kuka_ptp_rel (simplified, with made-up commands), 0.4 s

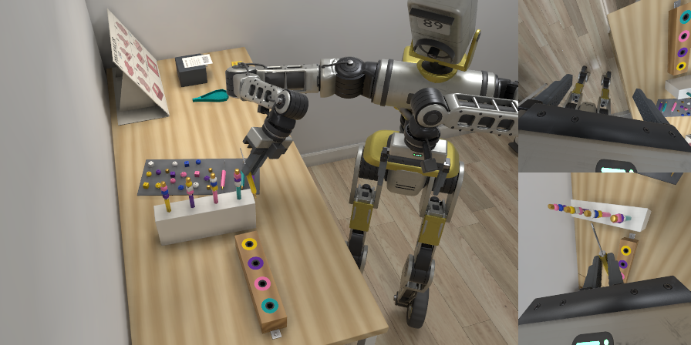R joints 78 77 -58 124 67 -115 -14, 384 -411 274, 26 -44 -86, -70 53 -48, 12. L joints 116 7 -89 81 -65 98 -104, 403 -33 340, 0 0 -100, 0 -100 0, 110. Torso joints 464. Base. Camera 1224 -125 1113, -69 -21 -69, -28 96 -2

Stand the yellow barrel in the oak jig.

R: PTP_REL {A1 20.10, A2 -10.11, A3 -32.82, A4 -5.97, A5 -7.70, A6 -0.85, A7 -7.51}
R: GRIP(0.4)
L: PTP_REL {A1 0.08, A2 -0.06, A3 0.03, A4 -0.36, A5 0.09, A6 0.17, A7 -0.25}
SET_torso({t1 -1.6})
